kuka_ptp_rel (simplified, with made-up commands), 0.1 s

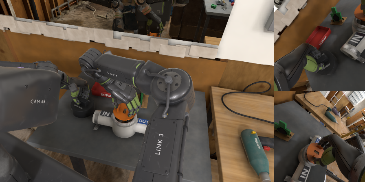R joints 113 -7 -102 78 -80 114 -26, 436 46 123, -1 -1 -100, 25 -97 0, 49, tips 16 14 124, 21 79 125, 4 79 125, -12 72 122, -28 74 109. L joints 118 68 -116 130 64 -64 62, 435 265 63, 1 0 -100, -99 11 -1, 20, tips 14 -29 124, 20 -64 125, 4 -63 125, -13 -62 121, -27 -59 109. Torso joints 303. Base. Camera 1 -198 636, 69 32 -65, 45 -89 5

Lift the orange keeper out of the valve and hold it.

R: PTP_REL {A1 2.75, A2 3.43, A3 0.31, A4 4.64, A5 -0.64, A6 -1.40, A7 -4.51}
R: GRIP(34.4)
L: PTP_REL {A1 0.66, A2 -0.05, A3 0.39, A4 0.01, A5 0.97, A6 -0.54, A7 -0.35}
L: GRIP(27.3)
L: SET_thumb({thumb_x 0.0, thumb_y 1.4, thumb_z 0.0})
L: SET_index({index_x 0.0, index_y -1.2, index_z 0.0})
L: SET_middle({middle_x 0.0, middle_y -1.1, middle_z 0.0})
L: SET_ring({ring_x 0.0, ring_y -1.6, ring_z 0.0})
L: SET_little({little_x 0.0, little_y -1.0, little_z 0.0})
SET_torso({t1 -0.9})
